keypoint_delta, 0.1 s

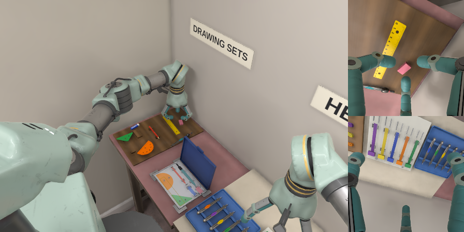R 241 610 302, 0 100 0, -41 0 91, 142, tips 0 -82 147, 71 41 147, -71 41 147. L 2 795 879, 0 100 5, 7 -5 100, 39, tips 0 28 133, 24 -13 133, -24 -14 133. Base. Camera 1505, -1 67 74, 100 2 0

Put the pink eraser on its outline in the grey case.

L507503495515501488501499501t500498499i497501499m504502500 B500500500
